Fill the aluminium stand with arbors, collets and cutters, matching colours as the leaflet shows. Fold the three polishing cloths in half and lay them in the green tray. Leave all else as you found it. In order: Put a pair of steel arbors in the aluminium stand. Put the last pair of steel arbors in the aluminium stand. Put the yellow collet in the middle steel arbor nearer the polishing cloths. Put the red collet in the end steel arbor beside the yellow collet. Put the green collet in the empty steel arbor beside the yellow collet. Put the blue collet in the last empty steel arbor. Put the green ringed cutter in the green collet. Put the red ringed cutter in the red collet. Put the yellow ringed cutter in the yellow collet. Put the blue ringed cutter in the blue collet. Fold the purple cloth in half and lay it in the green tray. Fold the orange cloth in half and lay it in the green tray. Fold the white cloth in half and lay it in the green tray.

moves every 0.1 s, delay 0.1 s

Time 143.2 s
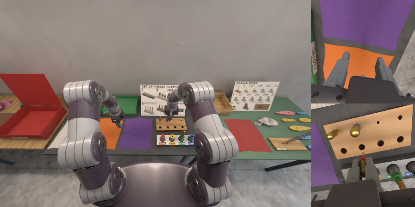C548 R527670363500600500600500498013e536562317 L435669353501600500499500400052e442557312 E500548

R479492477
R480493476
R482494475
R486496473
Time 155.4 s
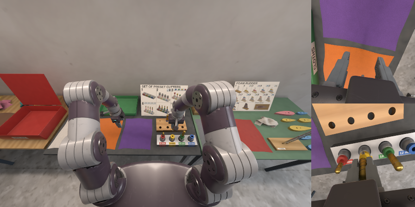C548 R532665341500600500600500498015e539551302 L435669354501600500499500400052e442557312 E500548

R500501483500500500500
R500500491
hold
hold
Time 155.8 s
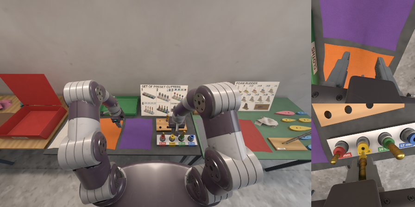C548 R532666335500600500600500498015e539549298 L435669354501600500499500400052e442557312 E500548

hold
R501500499
R501502500
R500504500
R500504500
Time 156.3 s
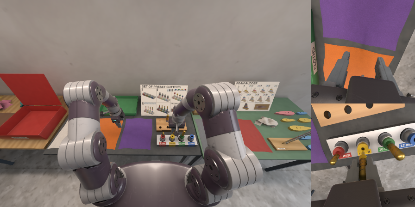C548 R532667335500600500600500498015e539550299 L435669354501600500499500400052e442557312 E500548

R500504499
R501504499
R501505499
R500505499
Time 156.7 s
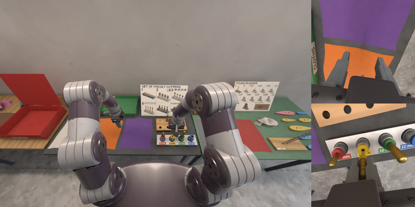C548 R532669335500600500600500498015e538551300 L435669354501600500499500400052e442557312 E500548

R500505499
R500505499
R500504499
R500504499
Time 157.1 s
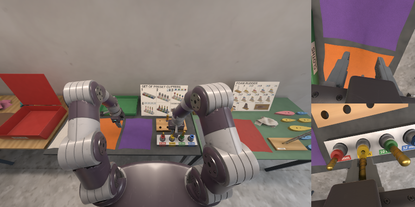C548 R532672335500600500600500498015e538553302 L435669354501600500499500400052e442557312 E500548

R501505499
R501505499
R500505499
R500504499
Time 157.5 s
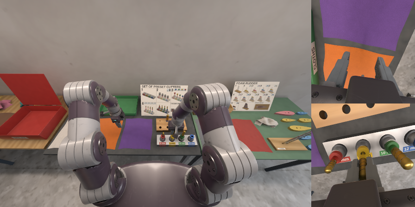C548 R532674335500600500600500498015e538554304 L435669354501600500499500400052e442557312 E500548

R500504499
R501505499
R501505499
R500505499
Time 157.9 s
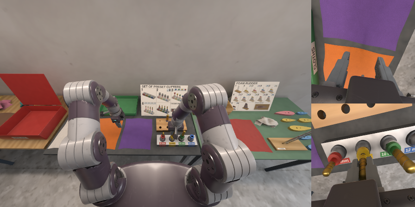C548 R532676335500600500600500498015e537556305 L435669354501600500499500400052e442557312 E500548

R500504499
R500504499
R500504499
R500505499
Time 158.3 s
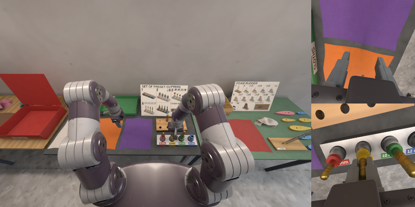C548 R532679335500600500600500498015e537557307 L435669354501600500499500400052e442557312 E500548

R501505499
R501505499
R501499499
hold
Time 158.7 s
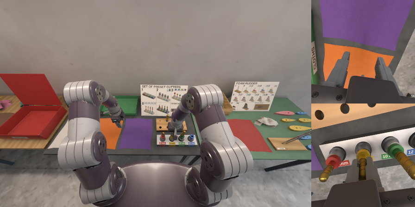C548 R532680336500600500600500498015e537558308 L436669354501600500499500400052e443557313 E500548

hold
hold
hold
hold
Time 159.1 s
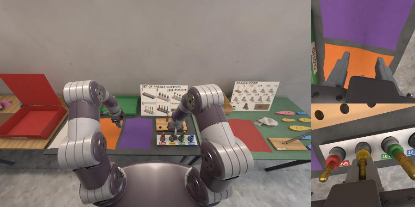C548 R532679335500600500600500498015e537558307 L435669354501600500499500400052e442557312 E500548

R500499499500500500521
hold
hold
hold
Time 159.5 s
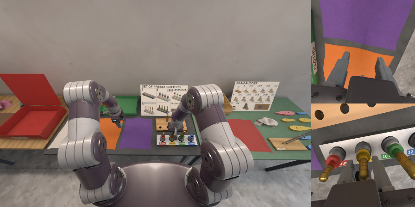C548 R532679335500600500600500498036e537558307 L435669354501600500499500400052e442557312 E500548

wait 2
R501492502
R501486506
R501487518
R500492529
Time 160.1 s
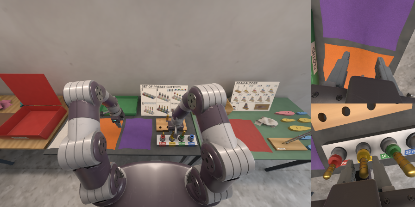C548 R532676337500600500600500498036e538556306 L435669354501600500499500400052e442557312 E500548

R498495535
R495496536
R492497535
R490498534
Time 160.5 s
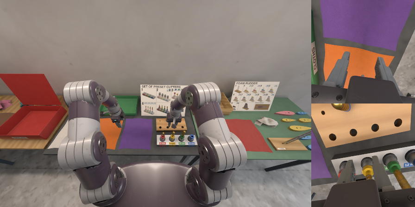C548 R531674353500600500600500498036e537559311 L435669354501600500499500400052e442557312 E500548

R490499534
R491501534
R494503534
R497505533
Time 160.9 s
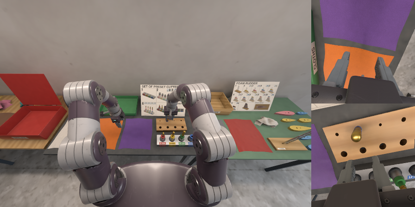C548 R527674368500600499600500498036e535566319 L435669353501600500499500400052e442557312 E500548

R499505526
R500503516
R500501507
hold
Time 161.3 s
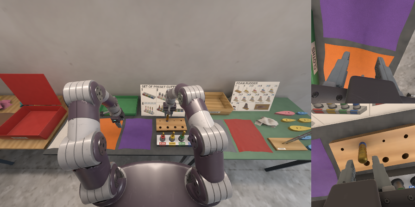C548 R526676377500600500600500498036e535573325 L435669353501600500499500400052e442557311 E500548

hold
hold
hold
R501502500
R501504500
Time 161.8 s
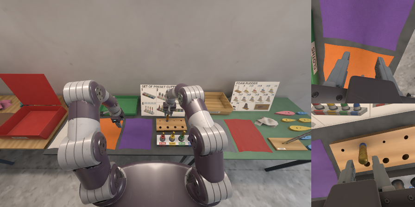C548 R526676378500600500600500498036e535573326 L435669353501600500499500400052e442557312 E500548

R500505500500499500500
R500505500
R500505499
R501505499
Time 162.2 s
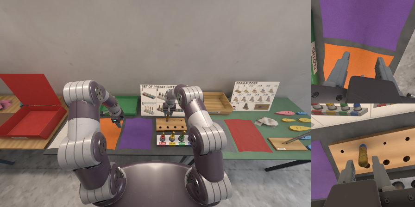C548 R526679378500600500600500499036e535575327 L435669353501600500499500400052e442557312 E500548

R501505499
R501505499
R500505499
R500504499
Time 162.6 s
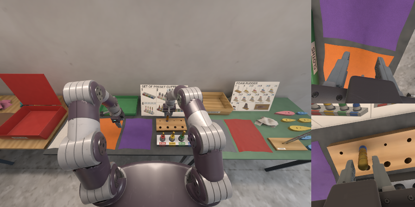C548 R526681378500600500600500499036e535577327 L435669353501600500499500400052e442557312 E500548

R500504499
R501505499
R501505499
R500505499
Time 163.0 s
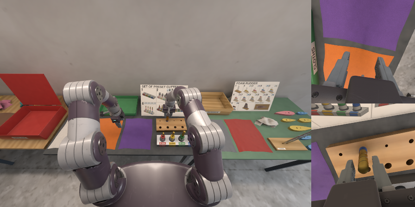C548 R526684378500600500600500499036e535578328 L435669353501600500499500400052e442557312 E500548

R500505499
R500505499
R501505499
R501505499
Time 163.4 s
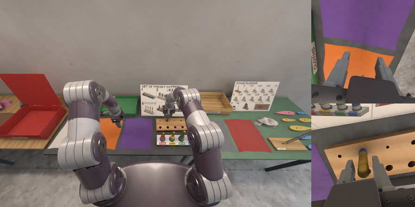C548 R526686378500600500600500499036e534580329 L435669353501600500499500400052e442557312 E500548

R501505499
R500505499
R500505499
R500505499
